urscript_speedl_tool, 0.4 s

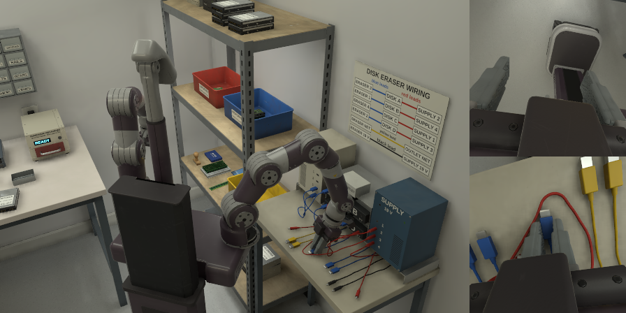R 262 1121 1207, -35 94 -4, -38 -10 92, 15. L -358 897 1505, 0 100 0, 95 0 -31, 94. Base. Camera 1138, -2 51 86, 100 4 0

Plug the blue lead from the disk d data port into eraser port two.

speedl(in_tool([0.023, 0.003, -0.050, 0.00, -0.04, -0.03]), a=5) # right
rq_move(255) # right
speedl(in_tool([0.001, 0.001, 0.000, 0.00, 0.00, 0.00]), a=5) # left
rq_move(0) # left
set_base([0.000, 0.000, 0.000])
